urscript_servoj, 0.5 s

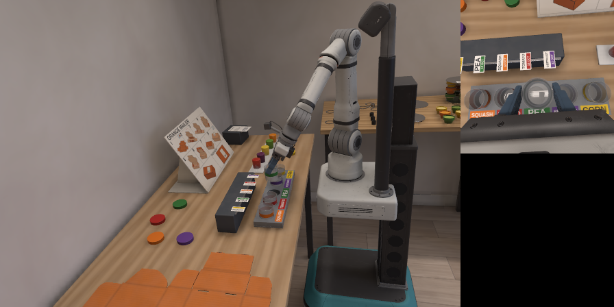R joints -59 -6 137 -45 39 90, 331 264 134, 53 3 -85, 4 -100 0, 53. Torso joints 413. Base. Camera 47 1439 730, 32 -86 -39, -95 -29 -13
servoj([-1.0364, -0.1080, 2.3892, -0.7813, 0.6843, 1.5683])
rq_move(132)
set_torso([0.413])
set_base([0.000, 0.000, 0.0000])

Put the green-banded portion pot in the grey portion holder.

servoj([-1.0754, 0.0102, 2.4361, -0.9431, 0.6062, 1.8206])
rq_move(141)
set_base([0.000, 0.000, -0.0002])
